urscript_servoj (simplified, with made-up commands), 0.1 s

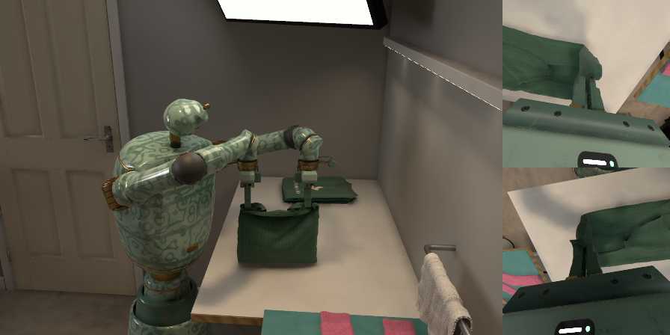R joints 126 1 -89 99 149 -111 98, 370 60 1059, 4 -6 -100, -59 81 -7, 5. L joints 117 37 -89 92 144 -120 -47, 536 179 1060, 4 -4 -100, 58 -81 6, 6. Torso joints 256. Base. Camera 1268 -1128 1708, -56 76 -33, 81 59 -1
right: servoj([2.2010, 0.0127, -1.5493, 1.7228, 2.6040, -1.9441, 1.7099])
right: rq_move(244)
left: servoj([2.0471, 0.6465, -1.5454, 1.6033, 2.5076, -2.0984, -0.8235])
left: rq_move(241)
set_torso([0.256])
set_base([0.000, 0.000, 0.0000])

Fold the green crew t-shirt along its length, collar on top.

right: servoj([2.2019, 0.0108, -1.5497, 1.7215, 2.6046, -1.9445, 1.7105])
right: rq_move(240)
left: servoj([2.0467, 0.6484, -1.5446, 1.6049, 2.5068, -2.0977, -0.8238])
left: rq_move(239)
set_base([-0.025, 0.034, -0.0002])
